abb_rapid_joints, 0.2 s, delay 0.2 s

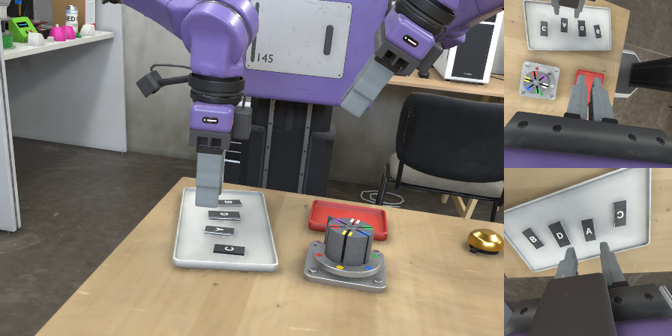R joints 105 15 66 64 -38 -95 -21, 605 -83 58, -1 0 -100, 100 6 -1, 36. L joints 118 27 63 68 116 98 -89, 568 91 190, -17 -44 -88, -98 6 16, 10. Torso joints 690. Camera 1304 23 331, -95 -7 -32, -10 99 9
T_ROB_R: MoveAbsJ [105.4,14.6,65.6,64.2,-38.5,-94.8,-20.7], vmax, fine, tool0;
T_ROB_R: g_MoveTo 35.8;
T_ROB_L: MoveAbsJ [118.2,26.9,63.3,68.4,115.7,98.1,-88.8], vmax, fine, tool0;
T_ROB_L: g_MoveTo 9.9;
Set_torso [690.3];

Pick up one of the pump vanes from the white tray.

T_ROB_R: MoveAbsJ [104.9,14.5,65.3,64.3,-39.7,-93.6,-21.1], vmax, fine, tool0;
T_ROB_R: g_MoveTo 26.8;
T_ROB_L: MoveAbsJ [118.2,27.1,63.4,68.6,115.8,97.5,-88.3], vmax, fine, tool0;
